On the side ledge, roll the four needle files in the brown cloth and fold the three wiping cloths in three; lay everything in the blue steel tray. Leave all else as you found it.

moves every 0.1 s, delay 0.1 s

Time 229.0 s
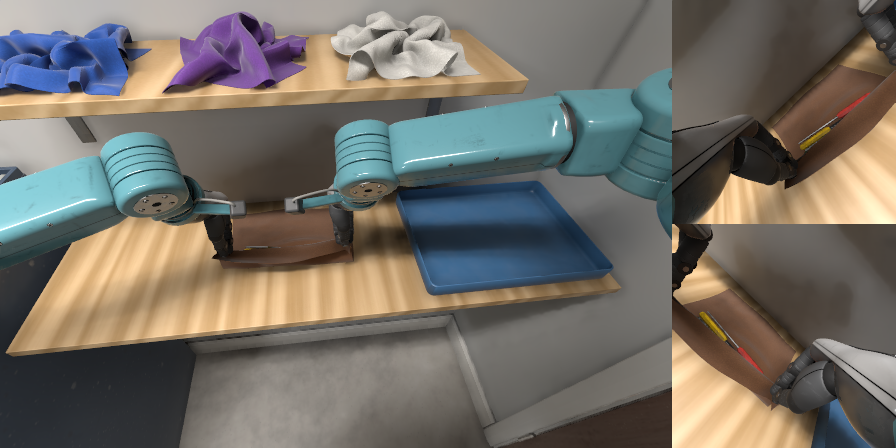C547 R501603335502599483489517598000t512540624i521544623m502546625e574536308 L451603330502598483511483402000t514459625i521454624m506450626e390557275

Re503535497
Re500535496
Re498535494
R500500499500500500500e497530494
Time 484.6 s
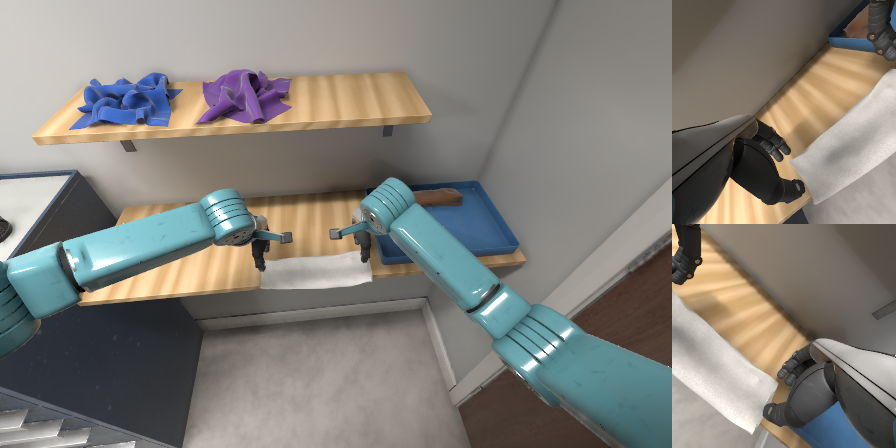C547 R513635354501600491489510599040t515519624i521574625m504574625e565599283 L458635348500600491512491401040t515481624i521426625m504426626e405572282

R500501482519500502500 L504501483519500502500
R500501482519500502500 L504501482519501502500
R499501482519500502500 L504501482519501502500e494514485
R500502483519500502500 L504502484519500502500e497514486
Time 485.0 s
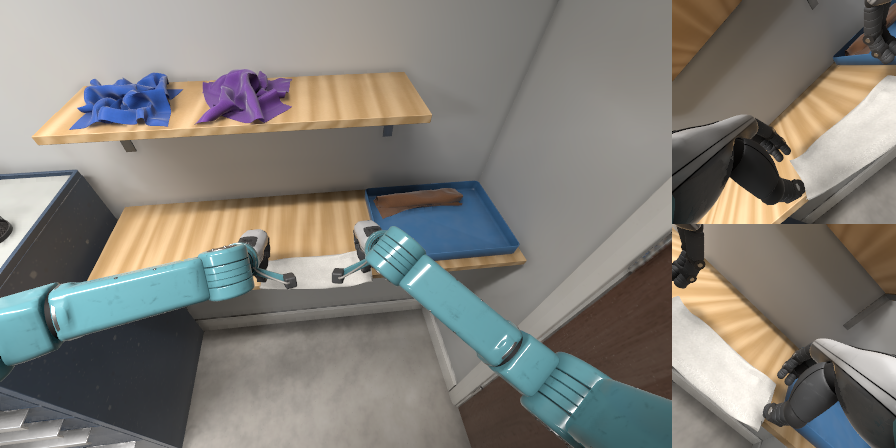C547 R513635348498598518489482598040t515519624i521574625m504574625e572606269 L459635342498598518511518402040t515481624i521426625m504426626e400578275

R499504483519500502500 L504503484519500502500
R500506482518500502500 L504505483518500502500
R500508481518500502500e507506467 L504508482519500502500
R500511482519500502500e504505467 L504511482519500502500
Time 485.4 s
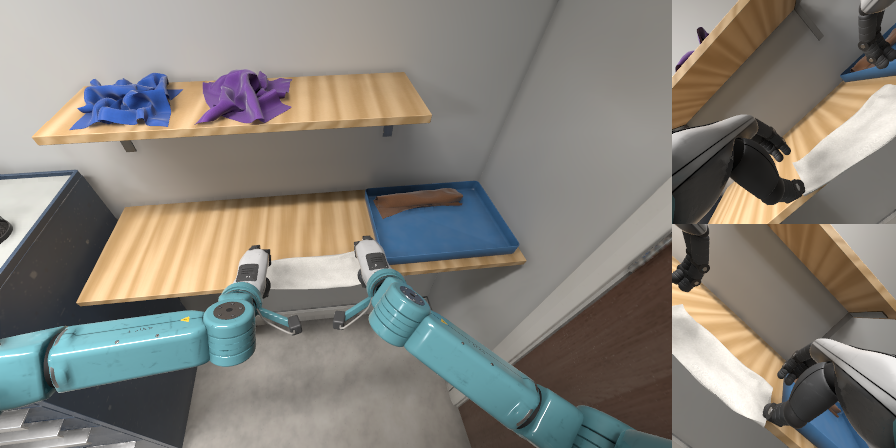C547 R512636342495590544490456589040t515519624i521574625m504574625e576610255 L461636336495590544510544411040t515481624i521426625m504426626e399585268

R499514483520500502500e499505468 L504514483519500503500
R499516484519500502500 L504516485519500503500
R499517487519500502500 L504517488519500502500
R499518491519500502500 L503517492519500502500
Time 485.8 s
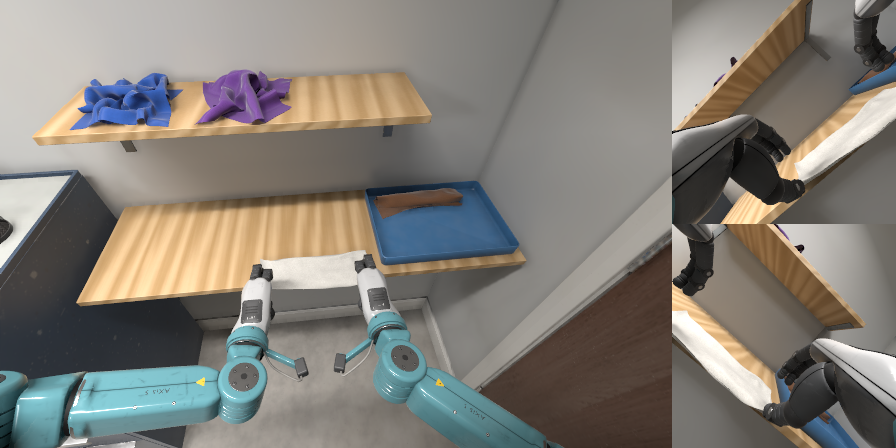C547 R512641335493574567492433574040t515519624i521574625m504574625e577612242 L463641330492574567508567426040t515481624i521426625m504426626e403593262

R498519495519500502500 L502519495519500502500e525517494
R498520498519500502500 L502521498519500502500
R499523500519500502500 L501524500519500502500
R499523501518500502500 L501524500517500502500
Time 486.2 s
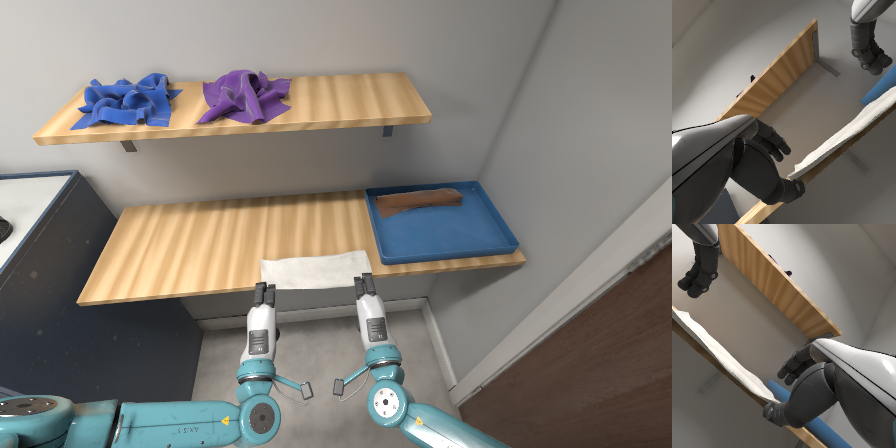C547 R512648333491553584494415553040t515519624i521574625m504574625e573613243 L464648328491552585506585448040t515481624i521426625m504426626e414601259

R499514500511499501500 L501515500511500502500
R499505500
R500501500500500500500
hold
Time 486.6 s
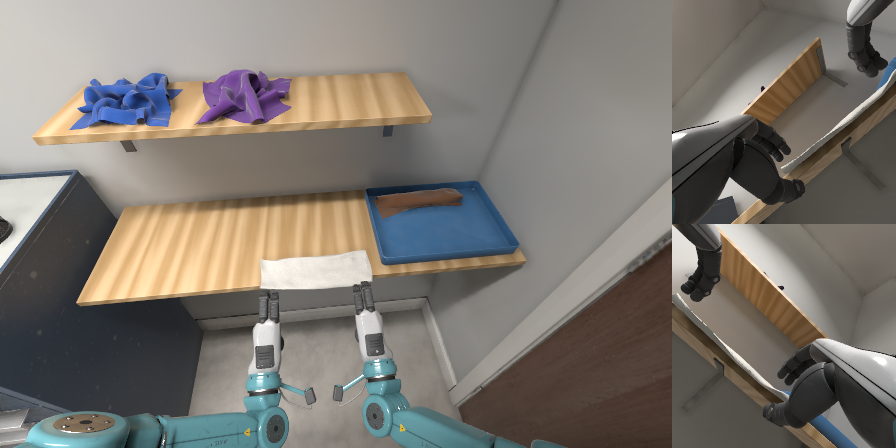C547 R511654333489537592495407537040t515519624i521574625m504574625e564613249 L464654328490537592504593463040t515481624i521426625m504426626e426606256

hold
hold
hold
R501500503499500500500 L500499503499500500500
R501500507497500500500 L500498507497500499500
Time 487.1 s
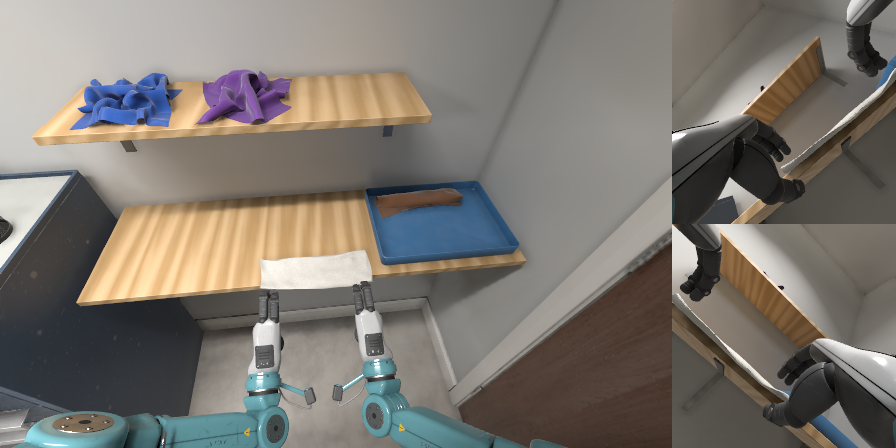C547 R511654333489538592496407537040t515519624i521574625m504574625e564613250 L464654328490537592504593463040t515481624i521426625m504426626e426606256

R501499511495500500500 L500498510495500499500
R501499512494500499500 L501497512494500499500
R501499513494500499500 L501497513494500500500
R501499513494500499500 L501497514494500500500
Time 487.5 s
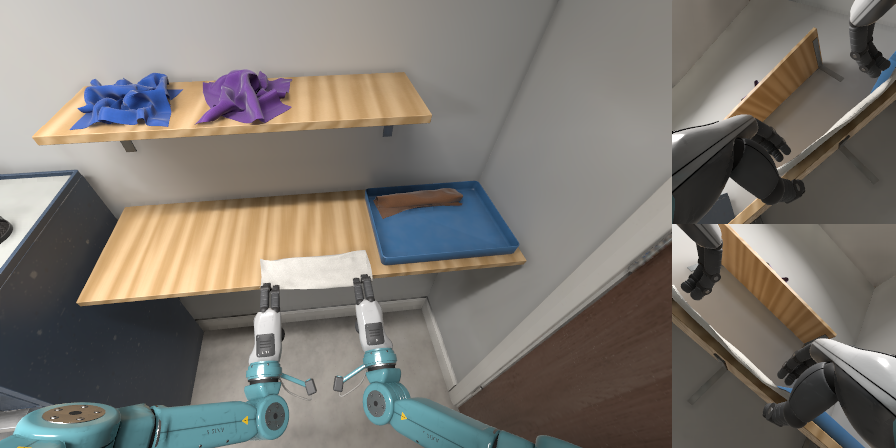C547 R512654338490544589495410544040t515519624i521574625m504574625e566613250 L464653333490544589505590456040t515481624i521426625m504426626e423604258

R500498513494500499500 L500497514494500499500
R500498513494500499500 L500496513494500499500
R500499513494500500500 L500496513494500499500
R500498513494500500500 L500497513494500499500
